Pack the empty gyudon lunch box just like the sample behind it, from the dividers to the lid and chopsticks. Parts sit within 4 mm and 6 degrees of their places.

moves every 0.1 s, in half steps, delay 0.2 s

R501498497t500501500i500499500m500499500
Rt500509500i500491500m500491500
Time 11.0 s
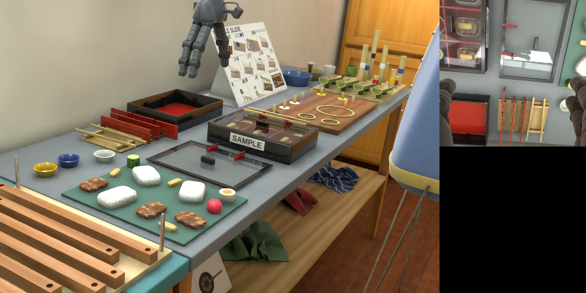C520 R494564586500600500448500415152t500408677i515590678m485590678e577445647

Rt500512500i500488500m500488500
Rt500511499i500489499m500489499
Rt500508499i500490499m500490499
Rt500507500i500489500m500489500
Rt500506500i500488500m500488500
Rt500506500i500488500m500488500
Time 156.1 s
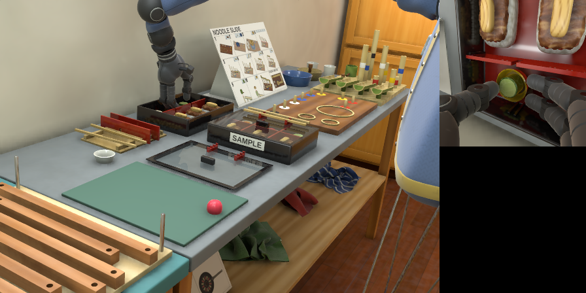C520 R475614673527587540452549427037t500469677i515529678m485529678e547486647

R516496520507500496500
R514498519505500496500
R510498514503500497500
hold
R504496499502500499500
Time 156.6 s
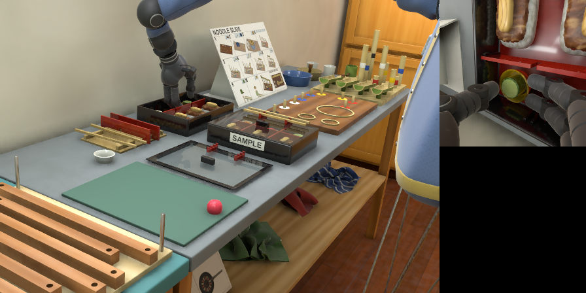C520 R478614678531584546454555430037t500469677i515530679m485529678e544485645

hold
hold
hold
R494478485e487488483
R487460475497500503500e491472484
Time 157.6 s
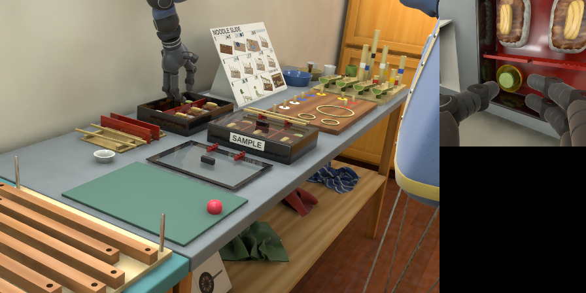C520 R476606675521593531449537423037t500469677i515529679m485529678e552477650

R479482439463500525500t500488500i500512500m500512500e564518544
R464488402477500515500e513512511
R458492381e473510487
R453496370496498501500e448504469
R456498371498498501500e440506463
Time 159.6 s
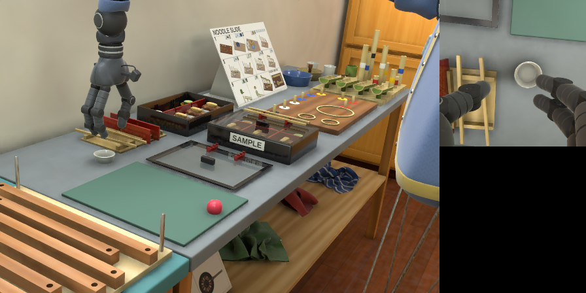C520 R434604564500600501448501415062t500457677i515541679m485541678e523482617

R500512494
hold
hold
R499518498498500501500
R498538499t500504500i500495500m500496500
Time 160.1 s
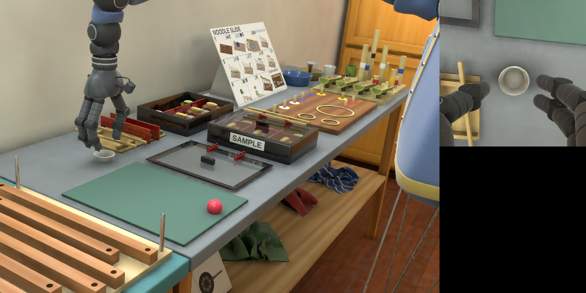C520 R433609560500600501449501414062t500457677i515541679m485541678e519486612

R500550500t500505500i500494500m500495500
R501542498501500502500t500505500m500495500
R501524498t500505500i500494499m500495500
Rt500505500i500494499m500495500
R501496498t500505500i500494500m500495500
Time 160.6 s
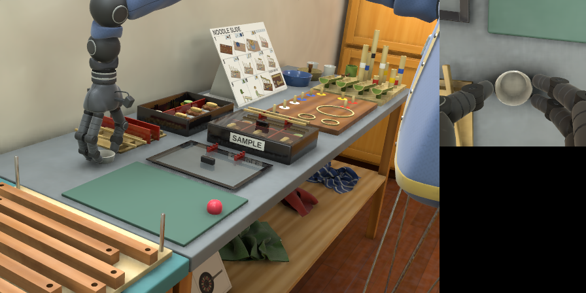C520 R432619560500600500449500414052t500462677i515536679m485537678e518493612

Rt500501500i500499500m500495500
R501498498m500495500
Rt500504499i500497499m500498499
Rt500506499i500496499
hold
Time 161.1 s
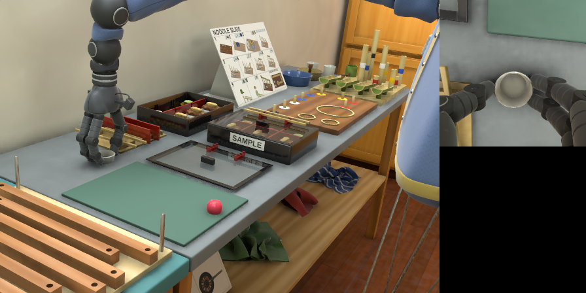C520 R432620560500600500448500414045t500465677i515533678m485532678e518493613

R501492498m500497499e499496496
R501472498e501484498
R502446501e504474501
R510420522e518456518
R519408551500502500500e534446538
R533430586e547460562
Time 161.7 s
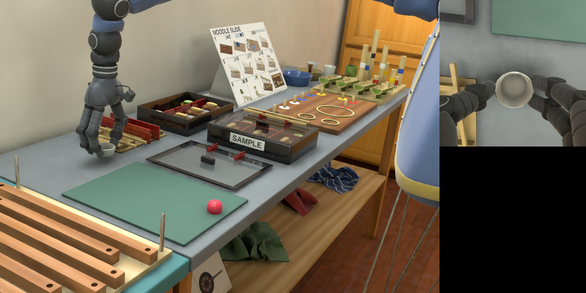C520 R432613561500600500449500414045t500466677i515533678m485533678e519490613

R542464613e555480576
R546488626e558494579
R544496627499502498500e559498575
R546498624e559500571
R545496624e560500566
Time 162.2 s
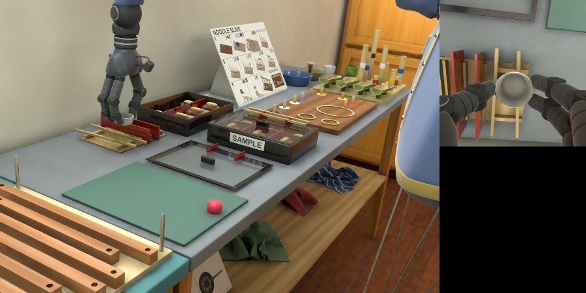C520 R442601587499600499448499415045t500466677i515533678m485533678e533480630

R548496626502502499500e562502564
R546496626e560502558
R546498626e559506554
R545498624e557504548
R546496624502502499500e556504544
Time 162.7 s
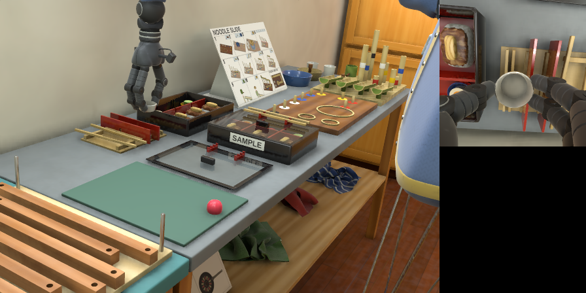C520 R454601620500600499446499416045t500466677i515533678m485533678e550478649

R546494624e555502541
R545498622e550506536
R541500617
R531508589502502499500
R522514556
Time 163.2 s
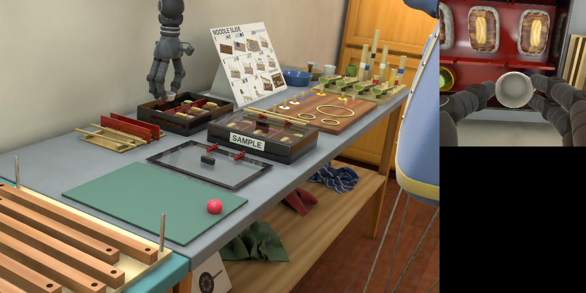C520 R465601653500600499446499416045t500466677i515533678m485533678e567478661

R510510522
R504502505
hold
hold
R501516498
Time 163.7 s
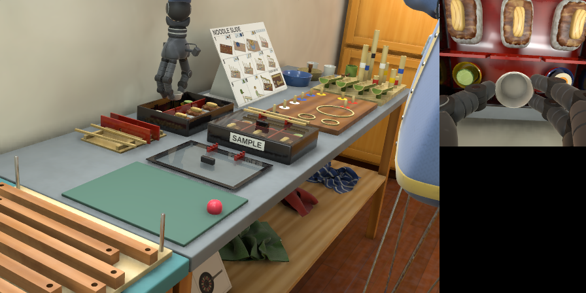C520 R469604664500600500445500416045t500466677i515533678m485533678e572481665

R501536498
R503552495e485532498
R501552496t500504499i500497499m500498500e485532498
R503540495t500501500i500499500m500499500e489526499
R501526498t500499500i500501500m500501500
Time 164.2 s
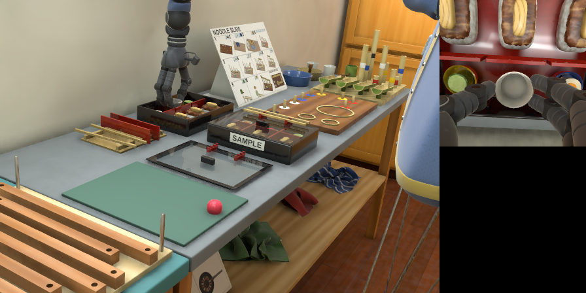C520 R469613664500600500445500416045t500466677i515533678m485533678e571484665

Rt500498500i500502500m500502500
R501500498t500497500i500504500m500504500
Rt500496500i500505500m500505500
Rt500496500
Ri500502500m500502500
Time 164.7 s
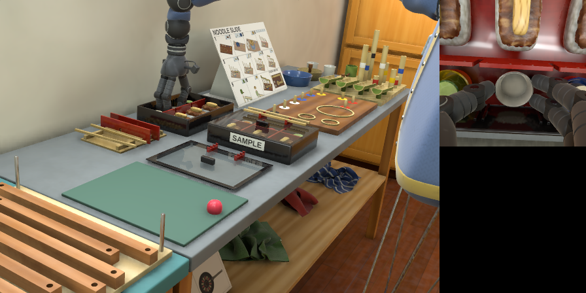C520 R469618664500600500445500416050t500463677i515536678m485536678e569487665

hold
R501492498
R501472498
R502446493500498500500
R506420471500488500500
R513412442500472500500t500505500i500495500m500496500e511450495
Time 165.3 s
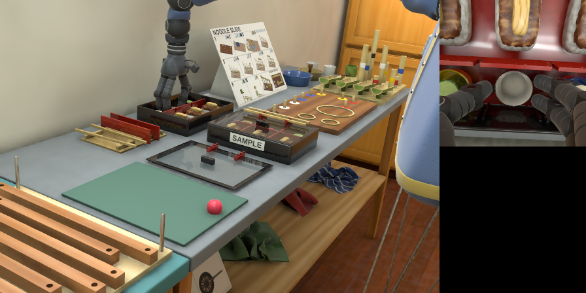C520 R469616664500600500445500416056t500460677i515538678m485538678e570487665

R521438405500452500500t500506500m500495500e503450489
R525472376499438498500t500506500i500495500m500495500
R529496361499430498500t500502500i500499500m500499500
R527498359499430498500t500505498i500496499m500497499
R529500359499430498500t500503499i500498500m500499500e470480475
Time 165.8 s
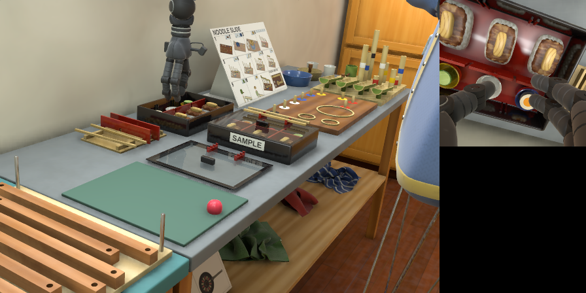C520 R473601646499600500474500404047t500465677i515534678m485534678e573475664

R529498359499428498500t500505499i500497499m500497499e465478470
R529496359498428501500m500498500e462480467
R529498359498428499500t500498500i500500501m500499500e456482463
R529498359498430499500t500497501i500501501e450482456
R529498361499430498500e447484453
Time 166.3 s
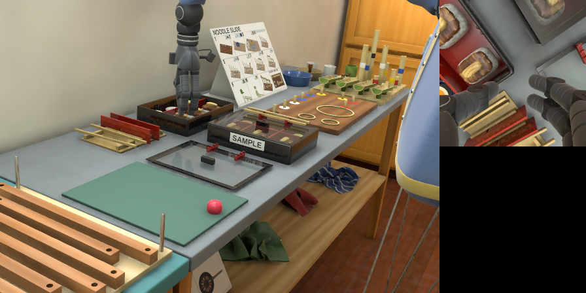C520 R480601610499600501537501407038t500470676i515531677m485531677e565468657

R529498359498430501500e443486445
R529498359498430499500e442484442
R527496361498430499500e440484436
R527496361498430501500e438486428
R529498361500430500500e436486422
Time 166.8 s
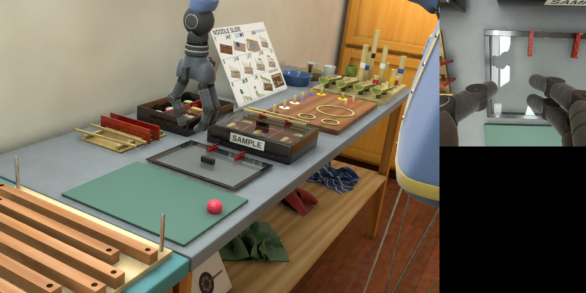C520 R488601570500600500588501453042t500467677i515532678m485531678e548461639

R529498359499428498500e434490415
R529498359498428499500e437492408
R529498361498430499500e440490405
R528498363498430501500e444490397
R527500361498430501500
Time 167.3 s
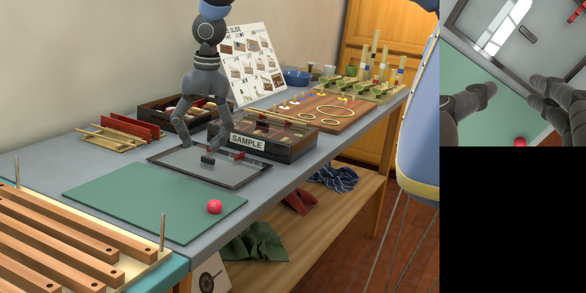C520 R494601538500600500600500510042t500467677i515532678m485531678e534457619

R529502361500432500500
R528508372499436498500
R521522405498452499500e464514417
R511530443498472501500
R504522476498488501500
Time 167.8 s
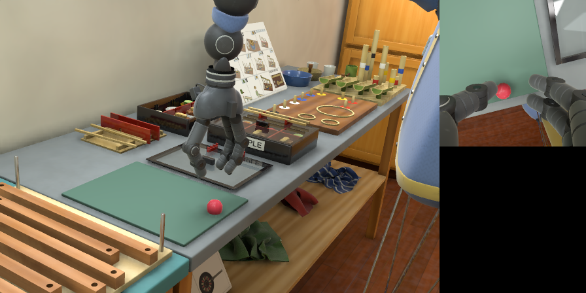C520 R501602503500600501575500566042t500467677i515532678m485531678e519455589

hold
hold
hold
R504520499
R504540501t500504500i500495500m500497501
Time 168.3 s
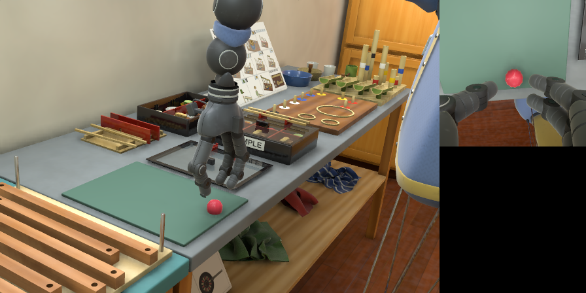C520 R502606495500600500566500575042t500467677i515532678m485531678e516458582

R502550499t500505500i500494500m500496501
R499544498501500502500t500505500m500496500
R501528498t500505500i500494500m500494500
Rt500505500i500494500m500494500
Rt500505500i500494500m500495500
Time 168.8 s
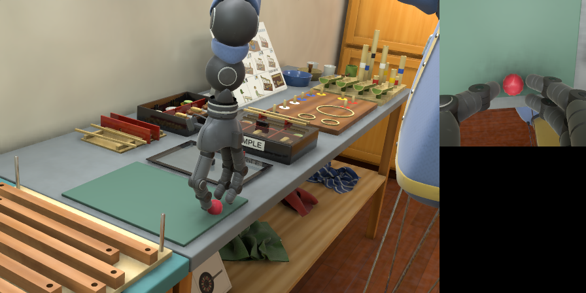C520 R502616496500600500566500575033t500472677i515527678m485528678e513465581

Rt500502500i500498500m500494500
Rt500500499m500494500
Ri500500499m500498499
Rt500505499i500496499m500499499
Rt500506499i500496499
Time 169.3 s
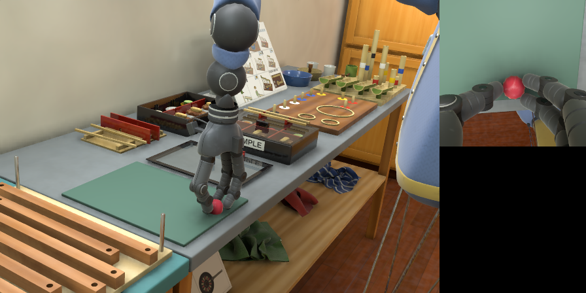C520 R502617496500600500566500575025t500475677i515523679m485521679e512466581

R501494498
R500474500m500498499
R498450507
R495424533e536440540
R489414563e550432567
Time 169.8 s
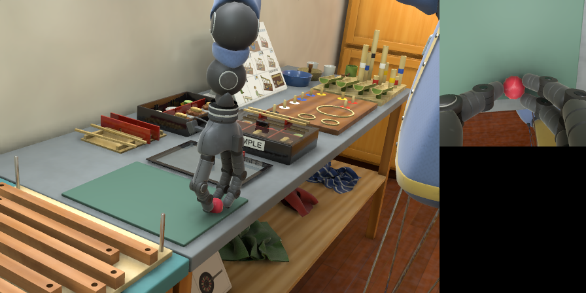C520 R502615496500600500566500575023t500476677i515522679m485522678e513465581

R482436599500498500500e557450592
R476470621499496498500e555476605
R475494632e553494606
R473496632502496499500e554498601
R475498632e555500592
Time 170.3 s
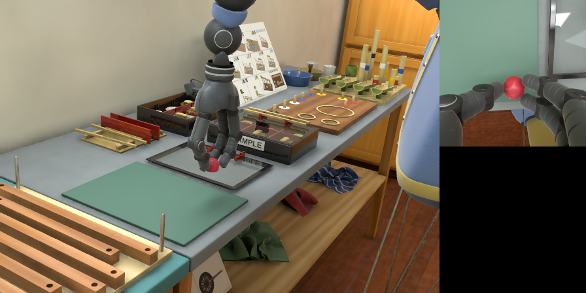C520 R499600515499600499565501576023t500476677i515522679m485522678e525451600

R474498630502498499500e558500588
R474498630500498500500e558502581
R475498632501496502500e559502577
R475496632502496501500e557502571
R475498632e555506563
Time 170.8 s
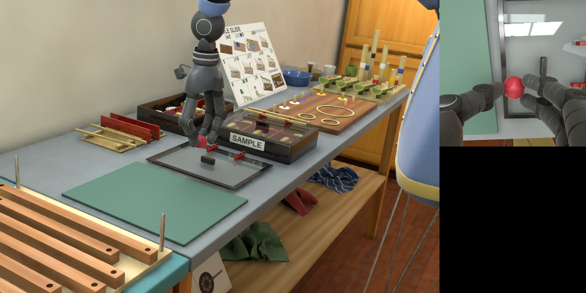C520 R492600550500600499563501578023t500476677i515522679m485522678e541451624

R472496630502498499500e555534576
R472496628502496499500e560580602
R474498630501496502500e562596603
R475500634e557568575
R472496630502498501500e547554557
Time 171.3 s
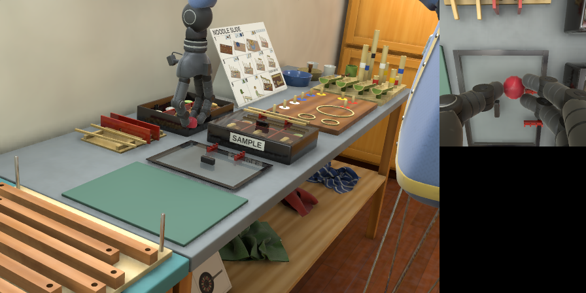C520 R485599585500600499560501580023t500476677i515522679m485522678e556458645

R474496628504496499500e540546545
R474496630502496499500
R472496630502496501500
R472496630
R472496630502498501500
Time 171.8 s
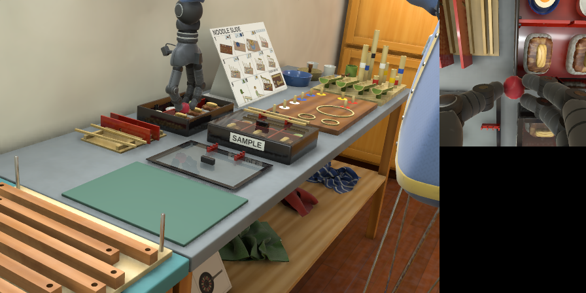C520 R478600620500600499558501582023t500476677i515522679m485522678e570471661

R474496628502498501500e506534515
R474498620502496501500e501538512
R481508595e493530504
R486510562
R494506524
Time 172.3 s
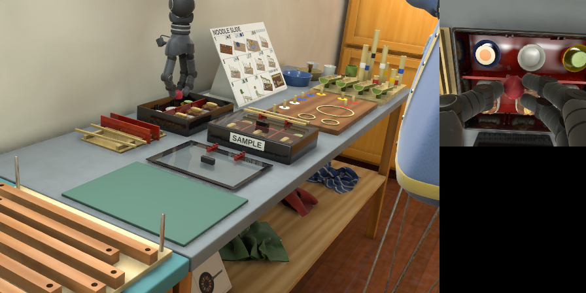C520 R472600655500600499556501583023t500476677i515522679m485522678e574477665

R499498504t500503499i500495498
R501496496
hold
hold
hold
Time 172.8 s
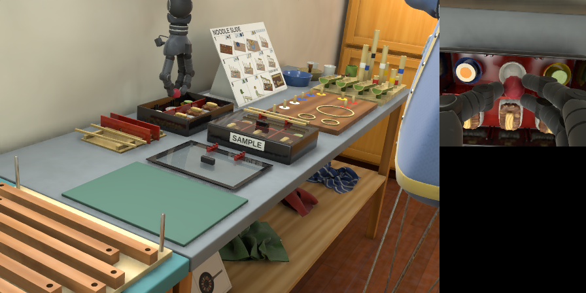C520 R470602663500600499555501583023t500476677i515522678m485521678e573478665

R499496496
hold
hold
hold
R499514496
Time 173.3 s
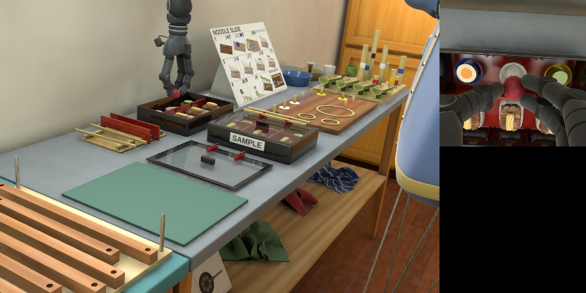C520 R470602663500600500555501583023t500476677i515521678m485521678e573478665

R499532496
R499544496
R499542498t500503499i500497499m500499500
R501532498t500501500i500499500
R501518498t500499500i500501500m500501500
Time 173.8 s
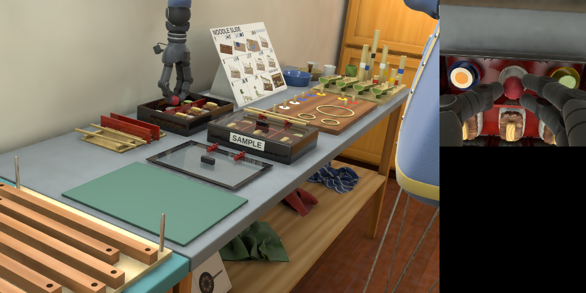C520 R469609663500600499555500583023t500476677i515521678m485521678e571482665

Rt500498500i500502500m500502500
R503500497t500496500i500503500m500504500
Rt500496500i500504500m500505500
R501498498t500495500i500507500m500506500
Rm500505500
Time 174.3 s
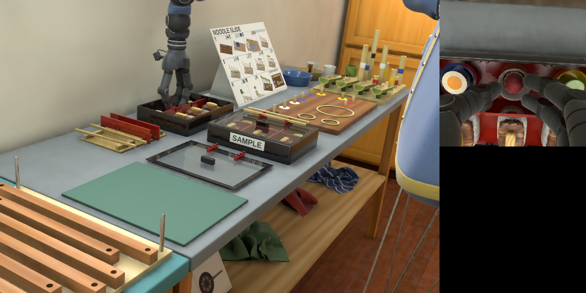C520 R469613663500600500555501583029t500472677i515524678m485524678e570485665

hold
R501492498
R501472498
R498452492t500505500i500495500m500496500
R478440467502500501500t500512500i500488500m500489500
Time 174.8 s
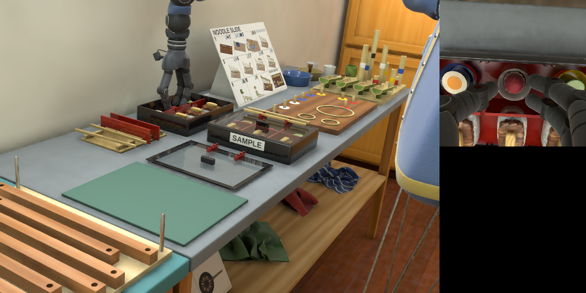C520 R469613663500600500555501583039t500468677i515530678m485530678e570485665

R453442436504498501500t500504499i500497500m500498500
R433462411506498500500t500503500i500497500m500498500e430484449
R421484398507500502500t500501500i500499500m500499500e416492438
R420498392507500504500t500505499i500496499m500496499
R420498394507500504500t500503500i500496500m500497500
